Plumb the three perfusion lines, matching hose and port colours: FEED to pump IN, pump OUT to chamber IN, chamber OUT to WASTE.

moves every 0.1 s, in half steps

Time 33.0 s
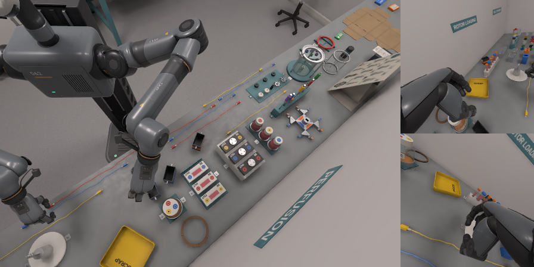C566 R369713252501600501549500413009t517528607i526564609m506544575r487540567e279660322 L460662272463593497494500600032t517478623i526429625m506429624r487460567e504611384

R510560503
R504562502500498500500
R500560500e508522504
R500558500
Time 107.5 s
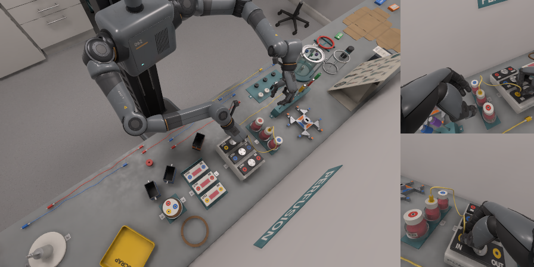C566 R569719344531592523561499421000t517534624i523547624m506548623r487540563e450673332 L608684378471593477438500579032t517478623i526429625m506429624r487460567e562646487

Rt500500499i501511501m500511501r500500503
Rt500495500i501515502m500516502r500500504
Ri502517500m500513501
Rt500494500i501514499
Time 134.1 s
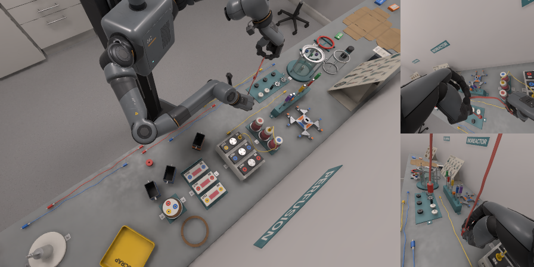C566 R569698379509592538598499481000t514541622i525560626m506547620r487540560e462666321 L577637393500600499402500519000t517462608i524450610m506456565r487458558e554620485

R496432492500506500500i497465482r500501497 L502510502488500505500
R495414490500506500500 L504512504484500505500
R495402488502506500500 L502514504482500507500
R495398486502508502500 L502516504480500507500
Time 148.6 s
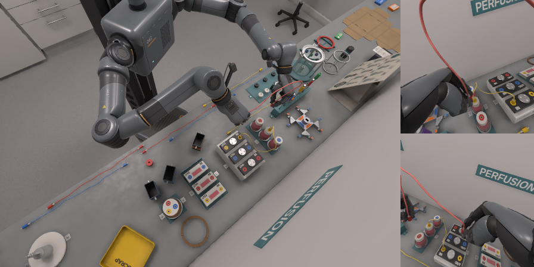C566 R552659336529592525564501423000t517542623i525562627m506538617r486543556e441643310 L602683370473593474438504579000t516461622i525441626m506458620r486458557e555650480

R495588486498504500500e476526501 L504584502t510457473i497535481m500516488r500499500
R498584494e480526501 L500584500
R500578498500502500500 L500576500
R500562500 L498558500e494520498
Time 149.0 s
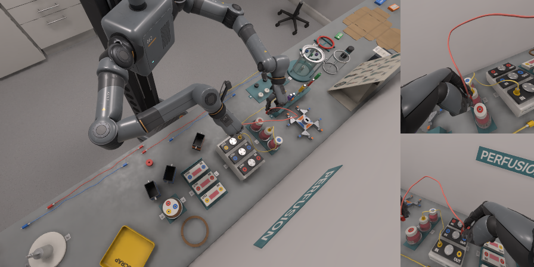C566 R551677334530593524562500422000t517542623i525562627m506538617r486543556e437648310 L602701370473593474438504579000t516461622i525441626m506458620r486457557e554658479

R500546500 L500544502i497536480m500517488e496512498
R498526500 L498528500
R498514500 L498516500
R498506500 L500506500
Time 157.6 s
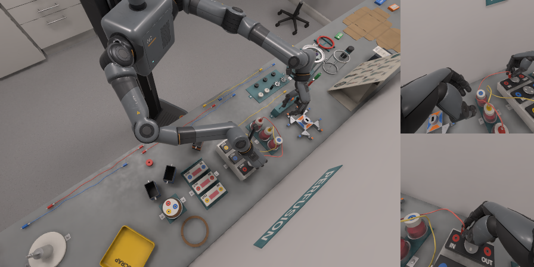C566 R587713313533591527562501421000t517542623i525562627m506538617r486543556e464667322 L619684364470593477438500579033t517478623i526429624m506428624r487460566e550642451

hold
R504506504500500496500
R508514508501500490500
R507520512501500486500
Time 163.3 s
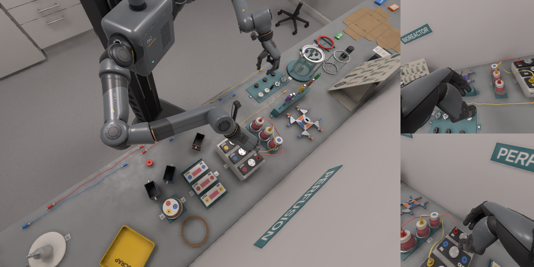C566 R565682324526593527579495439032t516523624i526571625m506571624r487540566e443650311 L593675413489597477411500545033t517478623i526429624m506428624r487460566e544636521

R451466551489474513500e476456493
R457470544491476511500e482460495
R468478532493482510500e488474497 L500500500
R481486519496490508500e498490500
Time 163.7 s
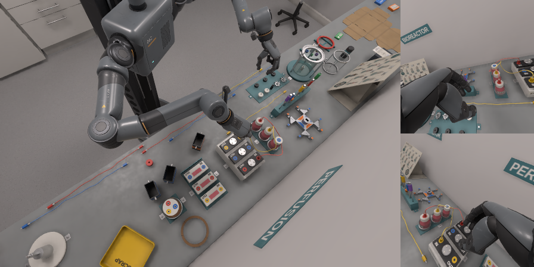C566 R555676334514596523589498454032t516523624i526571625m506571624r487540566e439642310 L593675413489597477411500545033t517478623i526429624m506428624r487460566e544637521

R492494508e500496500
R498500504
hold
hold
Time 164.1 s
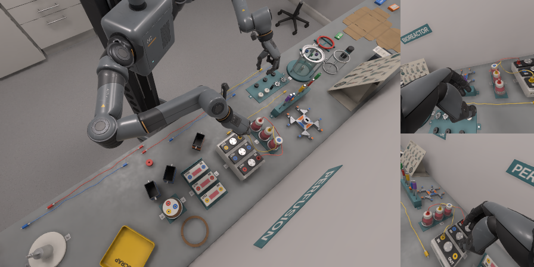C566 R554675335512597523589500455032t516523624i526571625m506571624r487540566e439642310 L593675413489597477411500545033t517478623i526429624m506428624r487460566e544636521

R498498498
Lt499503501i500496501m500503499
R500500500 Lt499513502i501485502m500515489
Lt499525501i502474501m500525472
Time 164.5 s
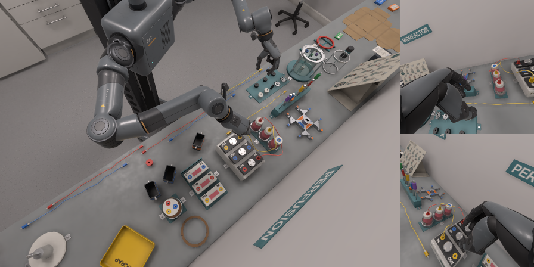C566 R554675335512597523589500455032t516523624i526571625m506571624r487540566e438642310 L593675413489597477411500545040t516485625i527419626m506438618r487460566e544636521

Lt501530498i503472498m500524462
Lt501523497i502481497m500512464
Lm500503482
Lm500502493
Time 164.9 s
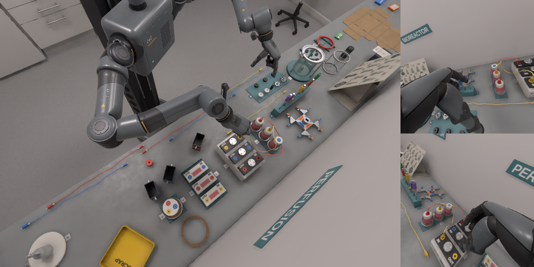C566 R554675335512597523589500455032t516523624i526571625m506571624r487540566e439642310 L593675413489597477411500545070t517512622i529396624m506456579r487460566e544636521

Li500499500m500500496
Lt500499500i500506501
L498504502502500500500t500493501i499512501
L496508504t500489502i499515500
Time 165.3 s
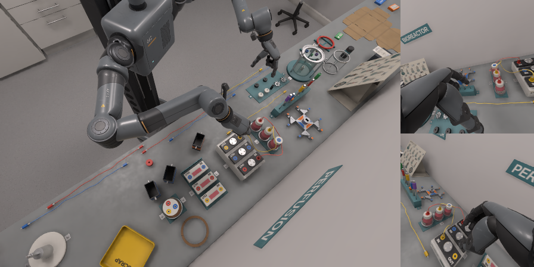C566 R554675335512597523589500455032t516523624i526571625m506571624r487540566e439642310 L593675413489597478411500545062t517508623i528404625m506456575r487460566e544636521

L494516508502500498500t500486500i499512495
L493526514504500496500t500487495i499512488
L491534517506502496500t500488490i499512485
R500500500500498500500 L491538521506502498500t500488485i499510489
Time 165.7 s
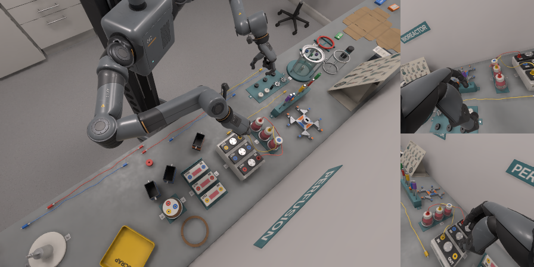C566 R554675335512597523589500455032t516523624i526571625m506571624r487540566e439642310 L591682417491598481411500546036t517491617i527422611m506456575r487460566e542637523

L495540520506502496500t500489488i499510495
R500500500 L497540518508502496500t500489493i499510499
L499540516508502496500t500490498i499510500
L499542516508502496500t500489500i500505500
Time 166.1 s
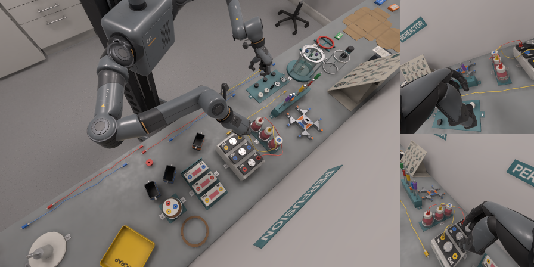C566 R554675335512597523590500456032t516523624i526571625m506571624r487540566e439642310 L591691421493599487412500547017t517478608i526434609m506456575r487460566e541639525

L497542516506502496500t500495500i500502499
L495540518506502496500t501492497i499510495m500500498r500500499
L493538520506500496500t500503500i500502500m500501500r500500501
L489538519506500496500t499500500m500500501
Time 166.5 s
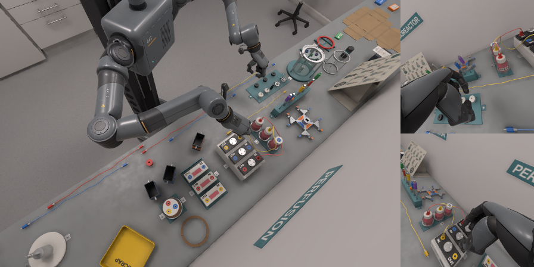C566 R554675335512597523590500456032t516523624i526571625m506571624r487540566e439642310 L590700425496600492412500547009t518473607i525439607m506456574r487460566e540642527

L485536521506502496500t500497499i500502500m500501500r500501500
L479534521506502496500t502485494i499513493m500500497r500500497
L475530523506502498500t500499500i500499500m500499500r500500499
L473526522504500498500i500494503m500499501r500500501
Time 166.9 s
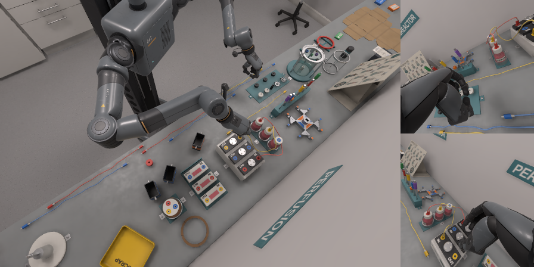C566 R554675335512597523590500456032t516523624i526571625m506571624r487540566e439642310 L585707430498600496413500549000t518466605i525443606m506456574r487460565e537643529

L471526522504500498500m500500502e485492517
L471528522504502498500
L475530519504502498500
L479534515504500498500i500499500
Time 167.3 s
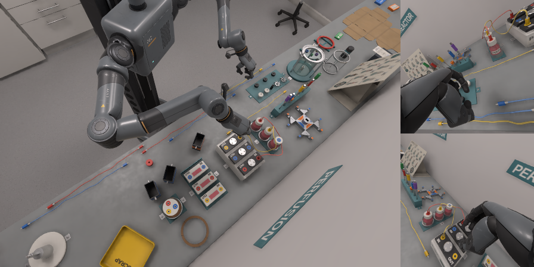C566 R554675335512597523590500456032t516523624i526571625m506571624r487540566e439642310 L579713435500600499413500549008t517471607i525437609m506456575r487460567e534643533

L487538509
L494542506
L498546502
L498546500
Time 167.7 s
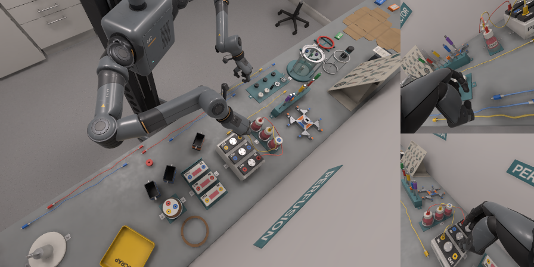C566 R554675335512597523590500456032t516523624i526571625m506571624r487540566e439642310 L578723436500600500413500549009t517471607i526436609m506456575r487460567e534648533

L500546500
L500546500
L498542500
L500538502
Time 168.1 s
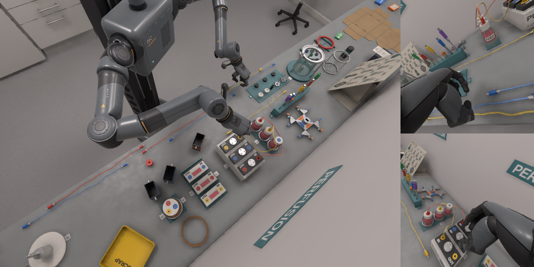C566 R554675335512597523590500456032t516523624i526571625m506571624r487540566e439642310 L578733436500600500413500549009t517471607i526436609m506456575r487460567e534654531

L500526502
L498516500
L500508500
hold
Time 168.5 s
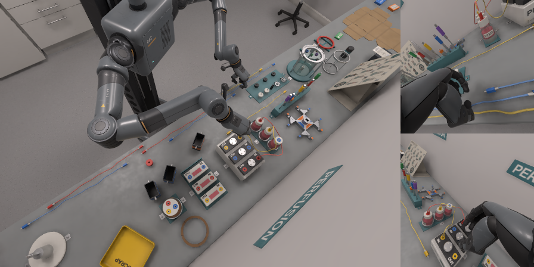C566 R554675335512597523590500456032t516523624i526571625m506571624r487540566e439642310 L578736436500600500413500549009t517471607i526436609m506456575r487460567e534657531

hold
L500512500e504498496
L500526498502502500500e504510492
L500538498e501524490
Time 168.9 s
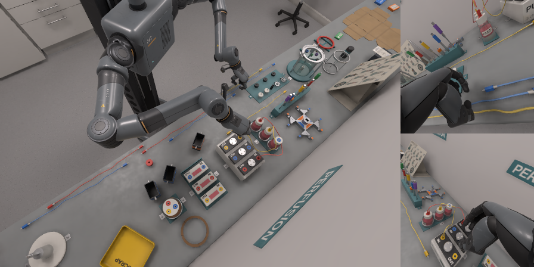C566 R554675335512597523590500456032t516523624i526571625m506571624r487540566e439642310 L578740436500600501413500550009t517471607i526436609m506456575r487460567e534658530

L500544498
L502536498
L500526500
L498518500
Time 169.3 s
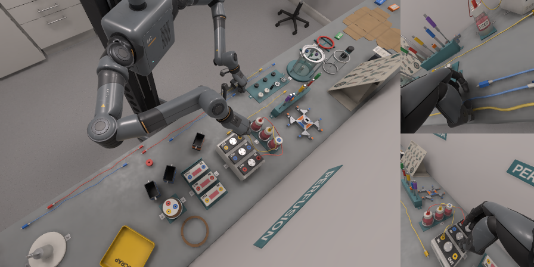C566 R554675335512597523590500456032t516523624i526571625m506571624r487540566e439642310 L578747435500600501413499549009t517471607i526436609m506456575r487460567e534663528

L500512502
hold
R500500500 Lt500500501
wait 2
L500504500t500496501i499504501
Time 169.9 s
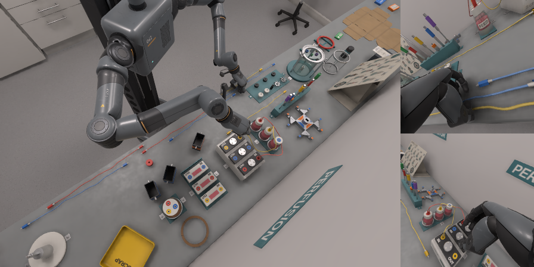C566 R554675335512597523590500456032t516523624i526571625m506571624r487540566e438642310 L578748435500600501413500549009t517471607i526436608m506456575r487460567e534664528

L500502500
Lt500496500i499505500
Li499505500
Lt500498500i499505500
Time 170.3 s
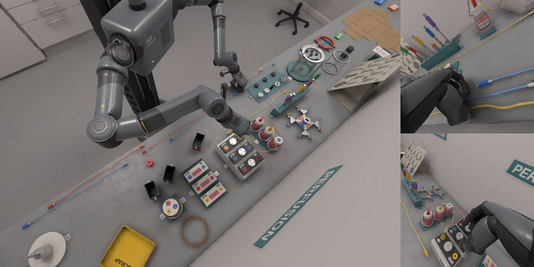C566 R554675335512597523590500456032t516523624i526571625m506571624r487540566e438642310 L578748435500600501413500549002t517468607i525442609m506456575r487460567e534664528

Lt500498500i499505500
Lt500497500i499505500
Lt500496500i499505500
Lt500496500i499505500
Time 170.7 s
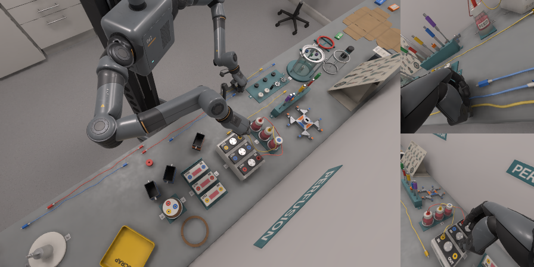C566 R554675335512597523590500456032t516523624i526571625m506571624r487540566e438642310 L578748435500600501413500549000t517465607i524449609m506456575r487460567e534664528

Lt500496500i499505499
L500498502t500496500
L500494502t500496500
L502490500t500499499
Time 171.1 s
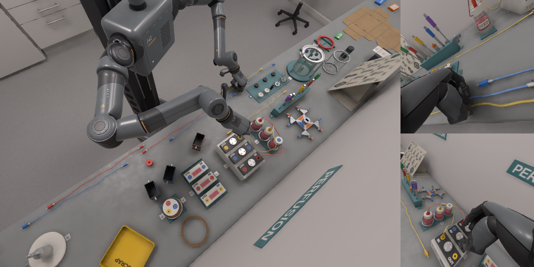C566 R554675335512597523590500456032t516523624i526571625m506571624r487540566e438642310 L578747435500600501413500549000t517463608i524450610m506456575r487460567e534663528

L502484500t501496497i500505496m500500497r500500498
L500478502r500500497
L498474500m500500497
L500468500m500500497r500500497
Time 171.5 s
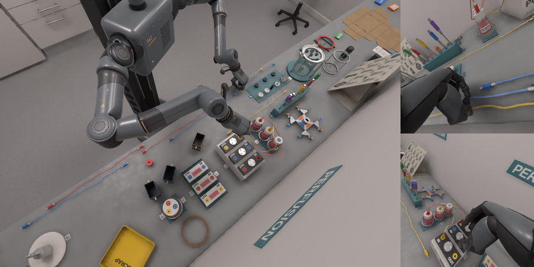C566 R554675335512597523590500456032t516523624i526571625m506571624r487540566e438642310 L578742436500600501413500549000t517464607i524451609m506456572r487460564e534661529

L502466500m500500497r500500497
L500478500m500500497r500500497
L498492500m500500497r500500497
Lm500500497
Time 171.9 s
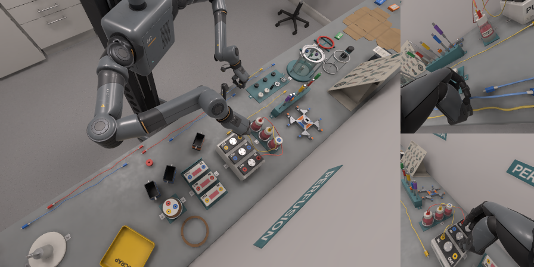C566 R554675335512597523590500456032t516523624i526571625m506571624r487540566e438642310 L578738436500600501413500550000t517464607i524451609m506456568r487460560e534658530

Lm500500497r500499498
hold
L500500498m500499498r500499499
L502498500r500499499
R498496500 L504494502r500499499
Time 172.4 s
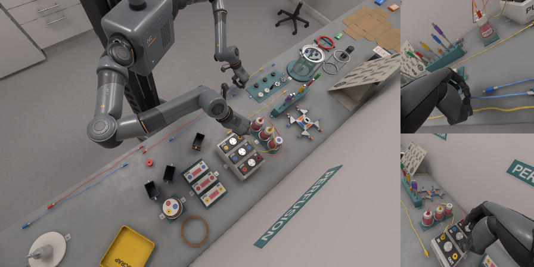C566 R554675335512597523590500456032t516523624i526571625m506571624r487540566e438642310 L578738435500600501413500550000t517464607i524451609m506455565r487459559e534658530

R496492500 L506488504
R494486502 L508482508
R490480503502500498500 L511474513
R488476501 L515464517
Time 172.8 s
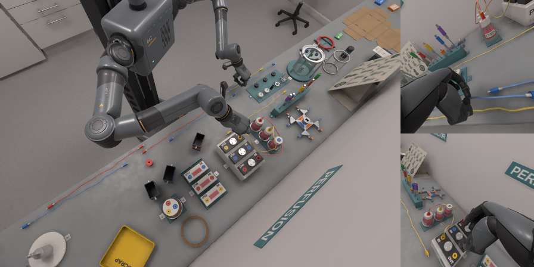C566 R553672335512596524590500456032t516523624i526571625m506571624r487540566e437640310 L580734437500600501413500549000t517464607i524451609m506455565r487458558e534654531

R486472501 L521452521e497452514
R484466503502500500500 L526442528e493440518
R484462503 L530434532
R482462501 L534426534
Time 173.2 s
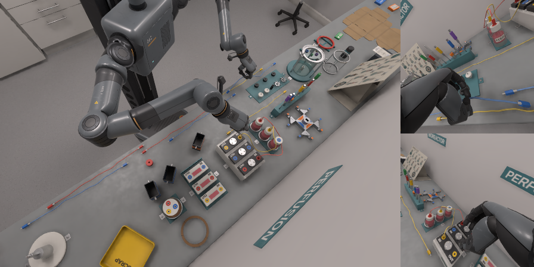C566 R549665335512596525590500456032t516523624i526571625m506571624r487540566e434636310 L586722443500600501413500550000t517464607i524451609m506455565r487458558e532643535

R484462503502500500500 L536422538
R484462503 L538418540
R484462503502500498500 L538414540
R484462501 L540412540498500500500
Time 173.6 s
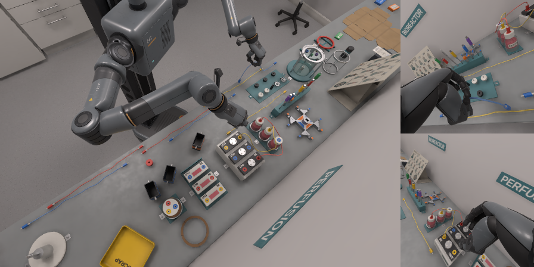C566 R546656336513596526590500456032t516523624i526571625m506571624r487540566e431633310 L594703452500600501413500550000t517464607i524451609m506455565r487458558e527629538

R482462501 L540412538
R482462503502500500500 L540414540
R482464503 L540414540
R480466503502498500500 L542412541
